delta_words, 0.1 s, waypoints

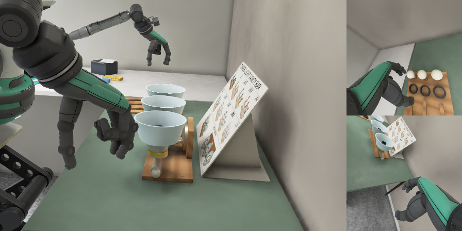R -100 224 506, 1 100 -1, 75 0 66, 62, tips 14 8 124, 23 85 125, 6 85 126, -10 40 66, -22 39 60. L -47 264 1558, 0 100 -2, -77 -1 -64, 70, tips 15 -4 125, 24 -89 125, 7 -90 126, -10 -40 66, -21 -39 60. Base. Camera 457, 2 30 95, 100 -6 0

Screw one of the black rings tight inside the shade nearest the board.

R right 0 tipaway 0 open 1t500500500i500500500m500500500r500500499l501500500 L left 1 down 5 away 32 tipaway 1 ccw 4 open 1t500500500i500499500m500500500r500500500l500500500 B500500500
